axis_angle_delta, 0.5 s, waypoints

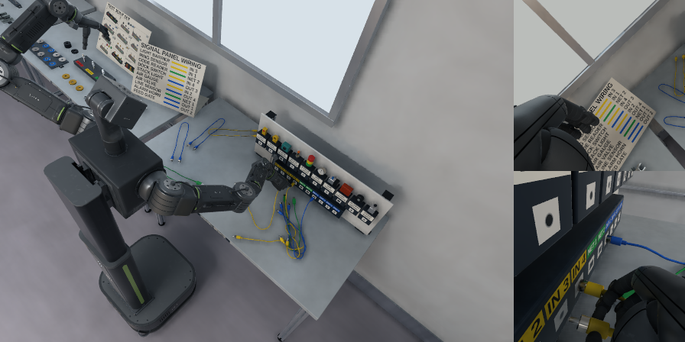R 677 -325 47, 56 2 -83, -3 -100 -5, 4, tips 15 26 91, 18 46 94, 6 38 52, -8 36 47, -18 35 42. L 289 445 587, 0 0 -100, -100 0 0, 81, tips 13 10 103, 18 -89 104, 3 -90 105, -11 -90 102, -24 -88 86. Base. Camera -246 -717 1390, 52 32 -79, 65 -75 13

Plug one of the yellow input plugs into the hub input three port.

right position: 0.1 -0.2 0.0; rotation: -0.79 0.06 0.61 0.3; gripper: 0.0; thumb: 0.1 0.6 -0.2; index: 0.0 -0.8 -0.5; ring: 0.0 -0.1 0.1; little: 0.0 0.0 0.0
left position: 0.0 0.0 0.0
base: 0.0 0.0 0.0
